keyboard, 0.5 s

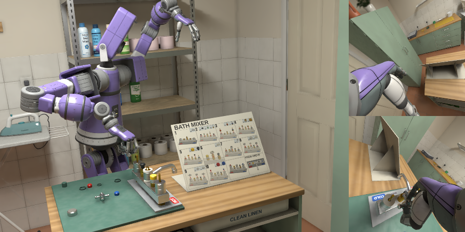R -234 540 1534, 0 100 0, 90 0 -43, 8, tips 17 30 107, 18 62 108, 6 45 63, -10 43 56. L 58 88 2041, 0 100 0, -84 0 54, 96, tips 15 12 123, 21 -106 124, 4 -106 125, -13 -107 122. Base. Camera 704, -2 24 97, 100 7 0

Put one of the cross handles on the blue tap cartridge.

R> d27 f2 w29 q6 x8
